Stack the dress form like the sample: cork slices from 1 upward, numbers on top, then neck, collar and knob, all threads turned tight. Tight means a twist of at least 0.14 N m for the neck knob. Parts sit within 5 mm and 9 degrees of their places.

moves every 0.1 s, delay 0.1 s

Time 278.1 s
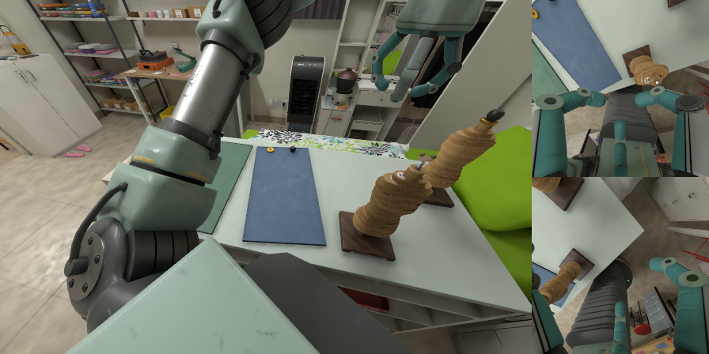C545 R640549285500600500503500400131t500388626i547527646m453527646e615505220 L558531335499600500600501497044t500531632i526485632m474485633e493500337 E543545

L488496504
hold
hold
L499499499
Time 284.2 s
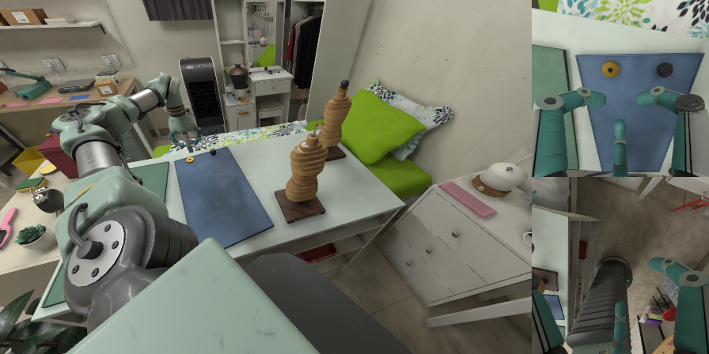C545 R641549285500600500503500400131t500388626i547527646m453527646e615505220 L418614407500600499556501583044t500531632i526485632m474485633e402553338 E543545

L488521506
L496510502
hold
hold
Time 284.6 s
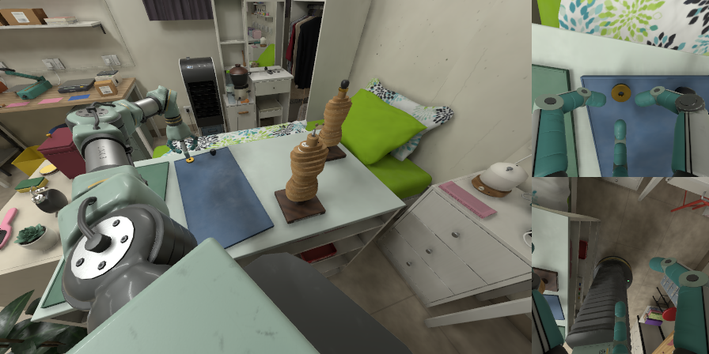C545 R641549285500600500503500400131t500388626i547527646m453527646e615505220 L411623410500600499555500583044t500531632i526485632m474485633e405554340 E543545

hold
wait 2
L502497498
hold
hold
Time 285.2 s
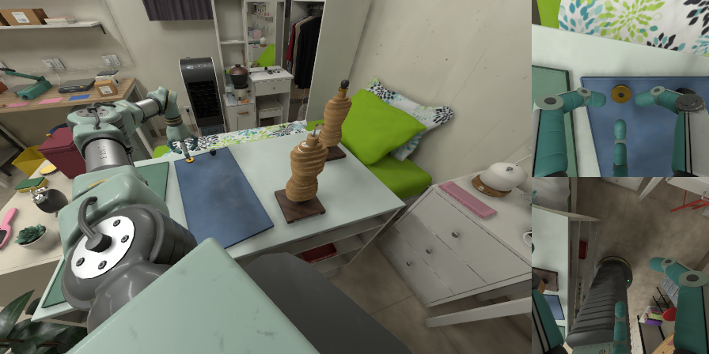C545 R641549285500600500503500400131t500388626i547527646m453527646e615505220 L412624410500600500555500583044t500531632i526485632m474485633e405554340 E543545

hold
L501504498
L501511498
L500518497
L500520498
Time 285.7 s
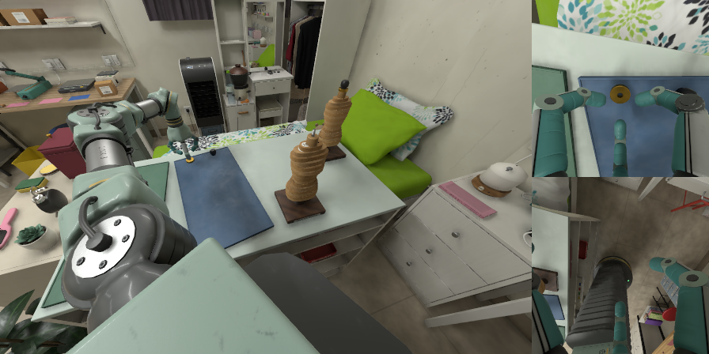C545 R641549285500600500503500400131t500388626i547527646m453527646e615505220 L412625410500600500555500583044t500531632i526485632m474485633e405554341 E543545

L500519498
L500515498
L500510498
L500506498
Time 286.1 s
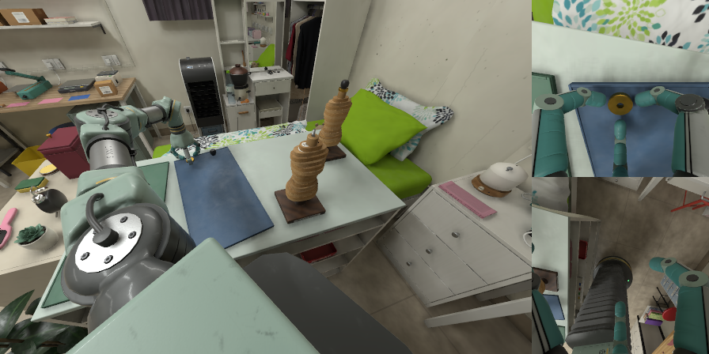C545 R641549285500600500503500400131t500388626i547527646m453527646e615505220 L412633410500600500555500583044t500531632i526485632m474485633e406555342 E543545

hold
hold
hold
Li501499501
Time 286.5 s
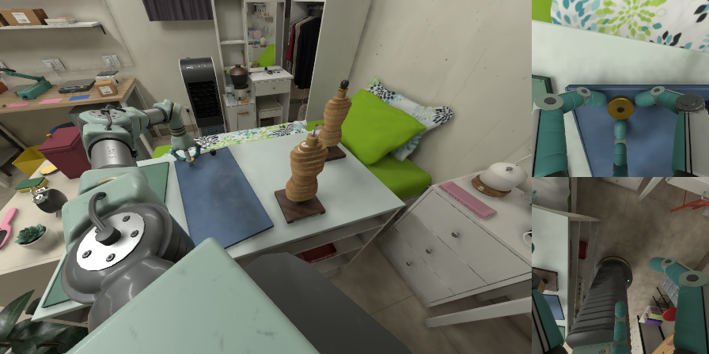C545 R641549285500600500503500400131t500388626i547527646m453527646e615505220 L412634410500600500555500583044t500531632i526485632m474485632e407556342 E543545

Lm499500501
Lt500498501i497501501m503502501
Lt500497501i496502501m504502501
Lt500496500
Lt500494500i496502500m504503500
Li495502500m505503500
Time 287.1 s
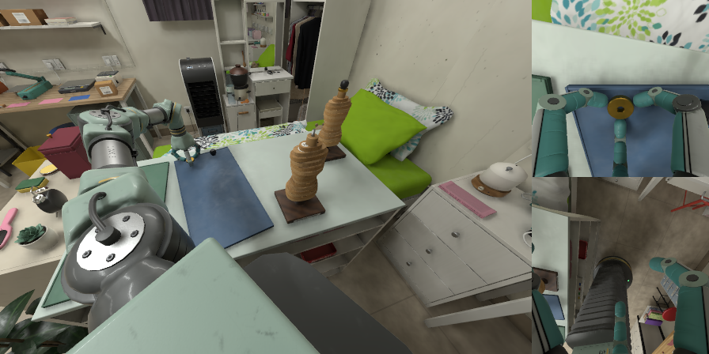C545 R640549285500600500503500400131t500388626i547527646m453527646e615505221 L412634410500600500555500583038t500527633i524487633m477486633e407556342 E543545

Lt500496500i496502500
Lt500502500i496502500m504502500
Lt500502500i500501500m501501500
Lt500498498i496503497m505503497
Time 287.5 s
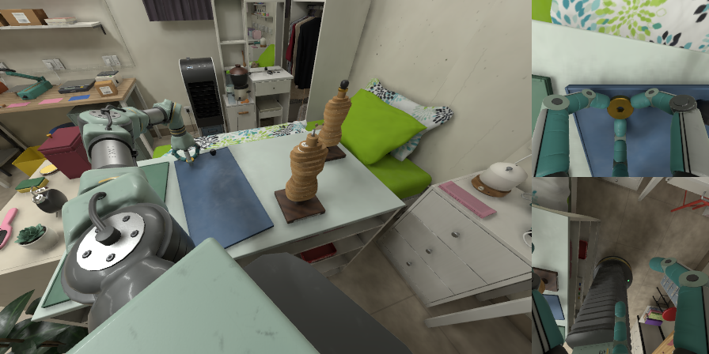C545 R640549285500600500503500400131t500388626i547527646m453527646e615505221 L412634410500600500555500583032t500525633i521488633m479488633e407556342 E543545

Lt500494497i492505495m509505495
Lt500492496i489506494m511506494
hold
Lm509505495
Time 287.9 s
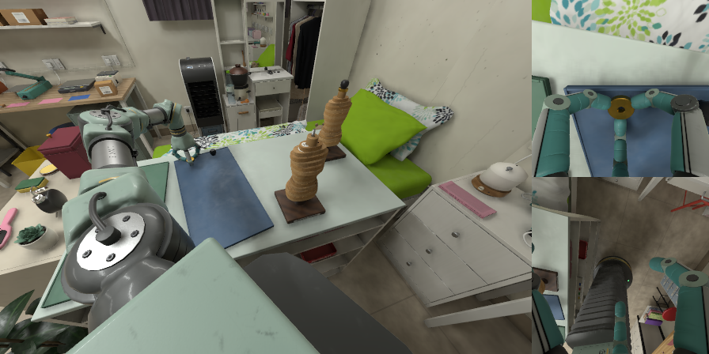C545 R640549285500600500503500400131t500388626i547527646m453527646e615505220 L412634410500600500555500583029t500524631i519489631m481489631e407556342 E543545

Li491505495
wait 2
L500493498
L501485498
L506470497
L513457494501501500500
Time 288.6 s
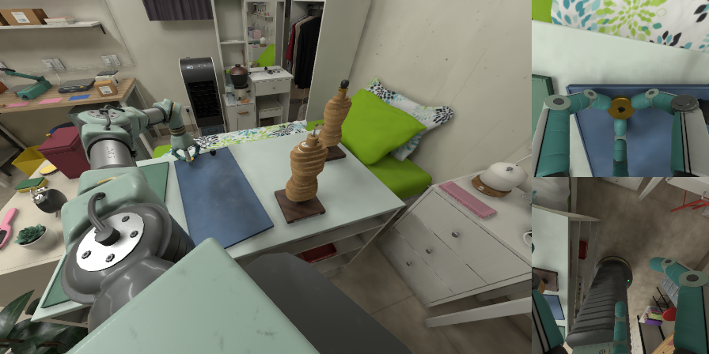C545 R641549285500600500503500400131t500388626i547527646m453527646e615505220 L412633410500600500555500583029t500524632i519489631m481489631e406555342 E543545

L527447489500505500500
L540444485500509500500
L552446482500514500500
L559451480500518500500
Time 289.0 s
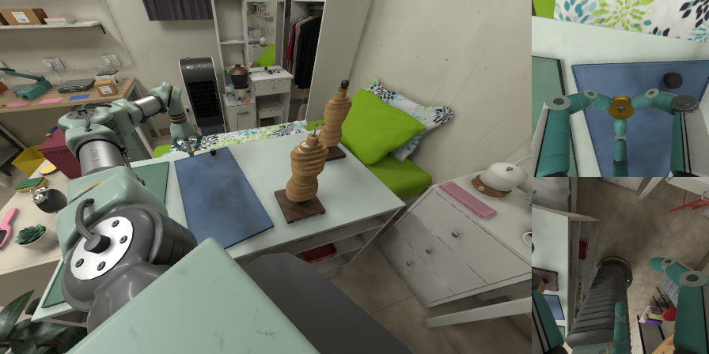C545 R641549285500600500503500400131t500388626i547527646m453527646e616505220 L420617407500600500560500580029t500524632i519489631m481489631e402554338 E543545

L562454478500521500500
L564456478499522500500
L563456477499522500500
L563456477500522500500
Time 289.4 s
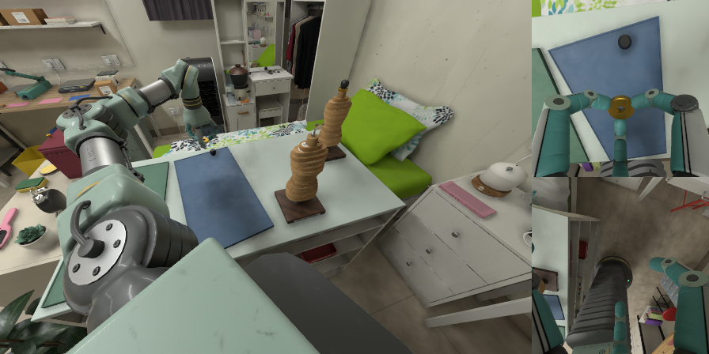C545 R641549285500600500503500400131t500388626i547527646m453527646e615505220 L441600400500600501577499564029t500524632i519489631m481489631e404551340 E543545

L562456475500522500500e528477518
L562456474500522500500e530476518
L561455473499522500500e534473518
L560456471499522500500e537471517
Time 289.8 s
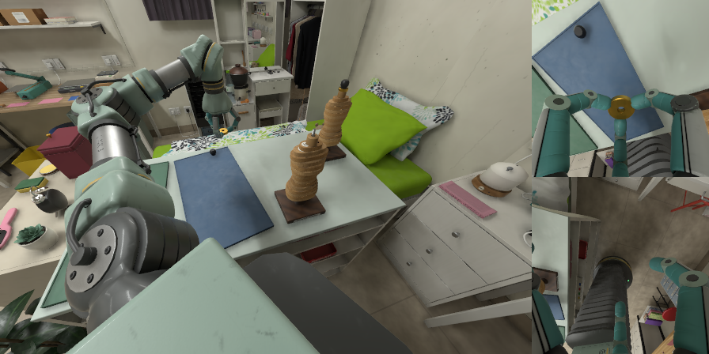C545 R640549285500600500503500400131t500388626i547527646m453527646e615505220 L464585392500600501591500541029t500524632i519489631m481489631e413544346 E543545

L559456470500522500500
L559456467500522500500
L558457465500522500500
L558459463500522499500
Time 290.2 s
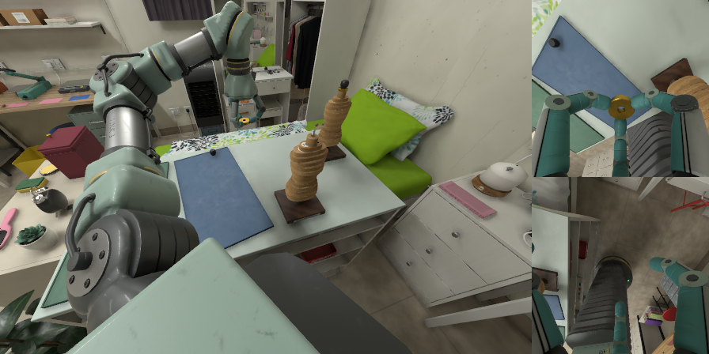C545 R640549285500600500503500400131t500388626i547527646m453527646e615505220 L485570382500600501599500515029t500524632i519489631m481489631e425534351 E543545

L557462460500522499500
L557464457499522499500
L557470454499520500500
L557476453500518500500
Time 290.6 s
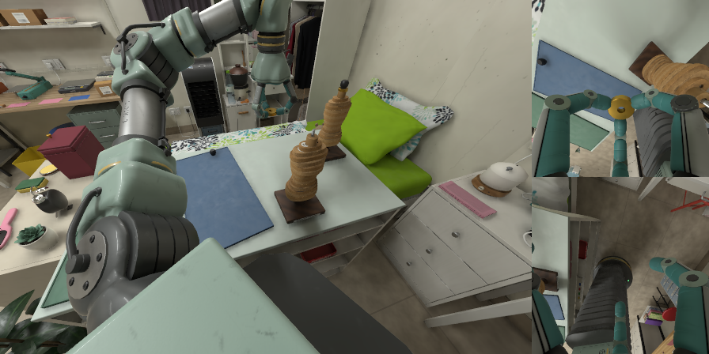C545 R640549285500600500503500400131t500388626i547527646m453527646e615505220 L505557368500600501599500487029t500524632i519489631m481489631e441523353 E543545

L552487457500513500500
L545496464500508500500
L532503475
L521505485
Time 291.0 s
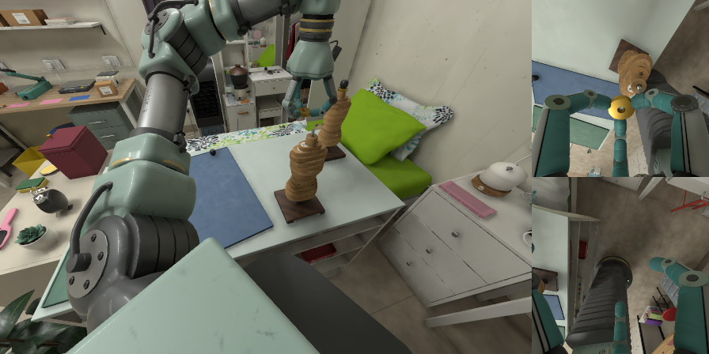C545 R640549285500600500503500400131t500388626i547527646m453527646e615505220 L524551353499600500595501470029t500524632i519489631m481489631e458516354 E543545

L509504493
L503501497
hold
hold
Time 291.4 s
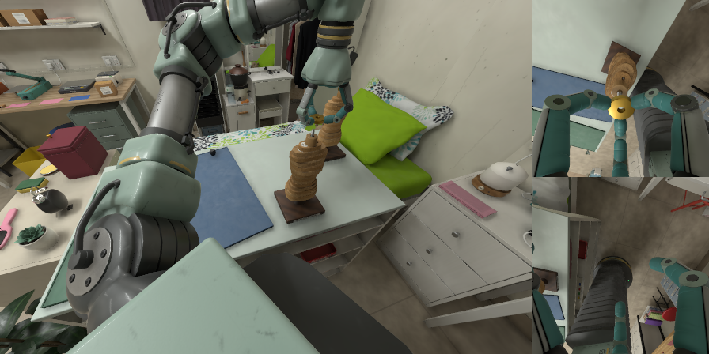C545 R640549285500600500503500400131t500388626i547527646m453527646e615505220 L530553349500600500595500469029t500524632i519489631m481489631e464517354 E543545

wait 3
L499499499
L498500500
hold
hold
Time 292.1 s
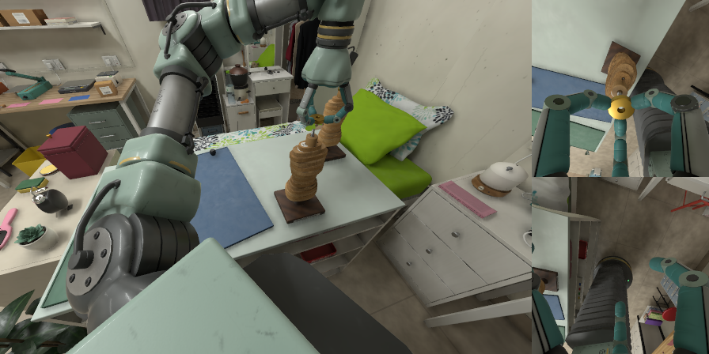C545 R640549285500600500503500400131t500388626i547527646m453527646e615505220 L530553350500600500595500469029t500524632i519489631m481489631e464517354 E543545

hold
L498502499e502507503
L498505499
L498509499499501499500
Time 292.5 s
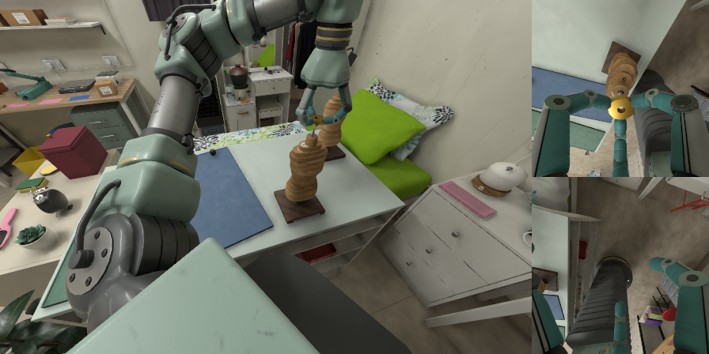C545 R640549285500600500503500400131t500388626i547527646m453527646e615505220 L529554350500600500595500469029t500524632i519489631m481489631e463518354 E543545

L498510498
L499510498
L499509499500500500500
L500508499
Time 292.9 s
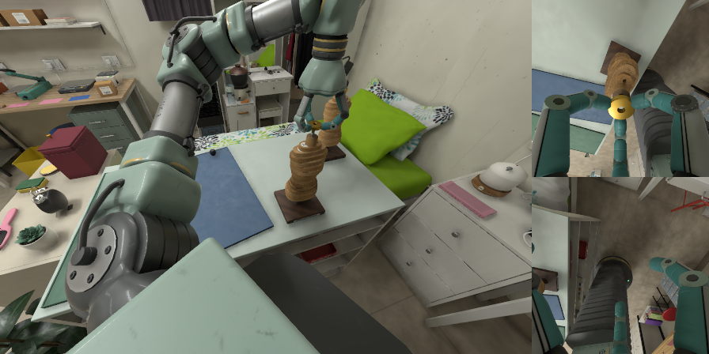C545 R640549285500600500503500400131t500388626i547527646m453527646e615505220 L529558350501600499595499468029t500524632i519489631m481489631e463522356 E543545

L499506499
Li492506495m508506495
hold
hold
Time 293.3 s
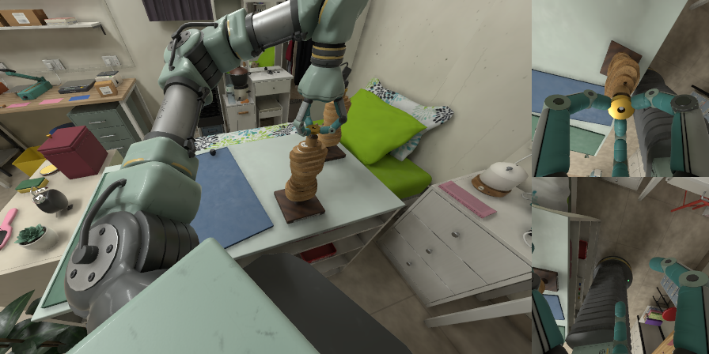C545 R640549285500600500503500400131t500388626i547527646m453527646e615505220 L529560350500600499595499468029t500524632i519489631m481490631e462523356 E543545

L500502498
L500505498
L500508499
L499507499
L499505499
